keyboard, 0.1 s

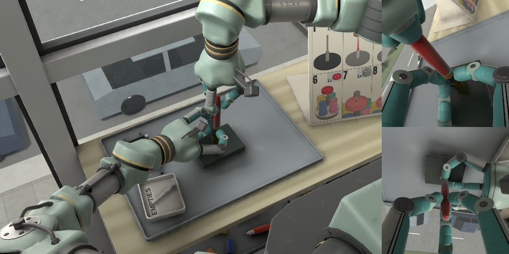R 41 671 607, -2 100 2, -99 -1 -11, 9, tips 0 -13 146, 11 6 146, -11 7 146. L 39 761 618, 70 34 63, 67 0 -75, 6, tips 0 20 132, 5 -4 133, -5 -5 133. Base. Camera 832, -2 78 63, 100 2 0

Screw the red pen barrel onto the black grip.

R> e10 x9 thumb 0 -2 2 index 2 2 2 middle -4 2 3 L> z6
